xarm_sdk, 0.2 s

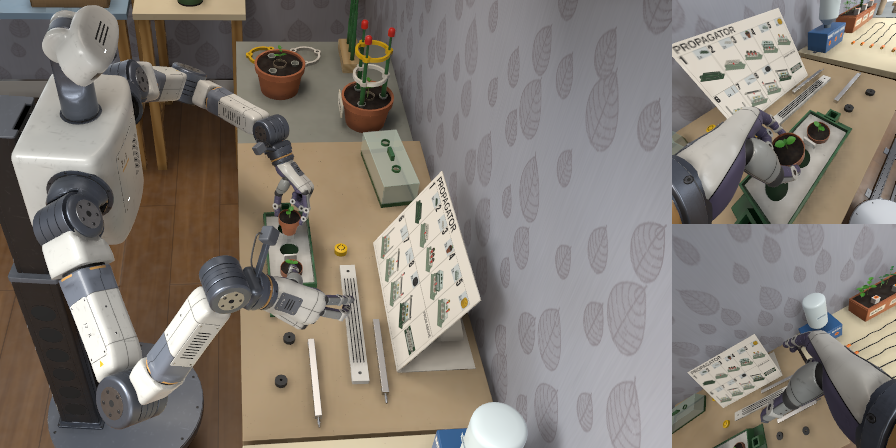R 544 -328 1243, 29 77 -57, 86 -47 -19, 96, tips 15 -12 123, 24 105 124, 6 106 125, -10 40 66, -21 39 60. L 466 166 930, -16 -42 -89, -93 37 -1, 33, tips 16 -14 124, 15 -80 126, 6 -45 63, -10 -43 56, -22 -42 51. Camera 522 -1214 2295, 3 71 -71, 100 2 7
right.set_servo_cartesian([543.6, -328.0, 1243.4, -161.4, -53.1, 46.3])
right.set_gripper_position(850)
right.move_thumb(15.1, -12.3, 123.0)
right.move_index(24.0, 105.4, 124.4)
right.move_middle(6.1, 106.3, 125.3)
right.move_ring(-10.0, 39.8, 66.0)
right.move_little(-21.0, 39.4, 59.7)
left.set_servo_cartesian([465.8, 165.5, 929.9, -179.6, -27.0, -112.0])
left.set_gripper_position(295)
left.move_thumb(15.7, -14.1, 124.4)
left.move_index(15.5, -80.1, 125.7)
left.move_middle(6.4, -44.6, 62.7)
left.move_ring(-10.5, -42.5, 55.9)
left.move_little(-21.9, -41.8, 51.1)

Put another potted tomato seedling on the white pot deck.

right.set_servo_cartesian([543.3, -328.2, 1243.6, -161.4, -53.2, 46.3])
right.move_thumb(14.9, -12.0, 123.1)
right.move_index(23.6, 105.5, 124.3)
right.move_middle(5.5, 106.3, 125.3)
right.move_ring(-10.1, 39.7, 65.8)
right.move_little(-20.6, 39.5, 59.8)
left.set_servo_cartesian([467.8, 144.0, 906.1, -179.9, -27.0, -112.6])
left.set_gripper_position(159)
left.move_thumb(16.8, -25.8, 122.6)
left.move_index(15.9, -68.4, 124.6)
left.move_middle(6.3, -44.1, 63.4)
left.move_ring(-10.7, -42.8, 55.5)
left.move_little(-21.3, -41.2, 51.5)
